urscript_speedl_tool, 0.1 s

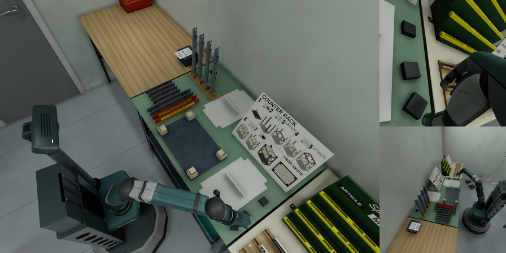R 205 1015 153, 0 99 -11, 99 -1 -12, 34, tips 15 13 124, 15 80 125, 6 44 74. Base. Camera 1908, 0 84 54, 100 0 0

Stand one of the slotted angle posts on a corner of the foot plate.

speedl(in_tool([-0.010, 0.001, -0.090, 0.00, 0.00, 0.00]), a=5)
rq_move(165)
set_thumb([0.000, 0.000, 0.000])
set_index([0.000, 0.000, 0.000])
set_middle([0.000, 0.000, 0.000])
set_base([0.000, 0.000, 0.00])
